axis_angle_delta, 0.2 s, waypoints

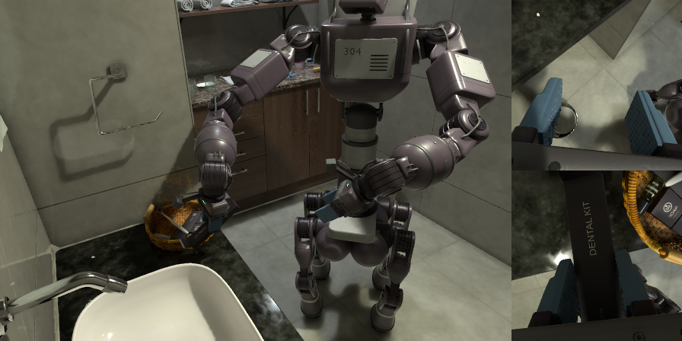R 657 -387 133, -9 -21 -97, -66 -72 22, 37. L 664 -47 233, -9 -77 -63, -99 11 1, 63. Camera 1478 51 771, -84 -29 -46, -30 95 -6

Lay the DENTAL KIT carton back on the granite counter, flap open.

right position: -0.9 3.9 -2.0; rotation: 0.51 -0.23 0.83 37.4; gripper: 3.1
left position: 0.0 0.0 0.0; rotation: 1.00 -0.04 0.04 0.2
